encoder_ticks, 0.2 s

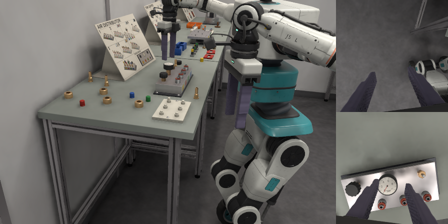R joints 108 76 -97 122 -81 96 88, 364 -333 994, 1 1 -100, -67 -74 -1, 55. L joints 100 92 -78 126 103 -107 36, 300 400 1029, 0 0 -100, 0 -100 0, 68. Torso joints 363. Base. Camera 595 1098 1390, -15 -89 -43, -99 15 2
3280,2907,940,3431,1130,3139,3054,55,3184,3099,1157,3483,3218,828,2453,68,363,0,0,2048

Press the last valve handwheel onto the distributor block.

3274,3007,949,3432,1107,3167,2958,55,3184,3099,1157,3483,3218,828,2454,68,363,0,0,2048
